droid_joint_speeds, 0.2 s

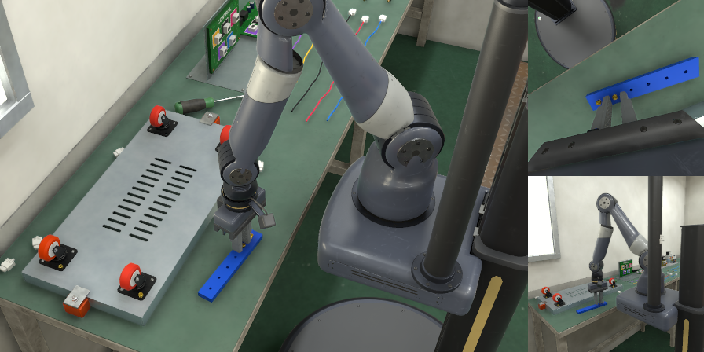R joints -31 42 119 0 19 43, 323 156 -3, 0 0 -100, 21 98 0, 18. Torso joints 582. Base. Camera -57 944 1049, 27 -66 -70, -92 -39 0

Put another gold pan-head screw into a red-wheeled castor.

[0.00, 0.00, 0.00, 0.00, 0.00, 0.00, 0.99, 0.000, 0.000, 0.000, 0.00]
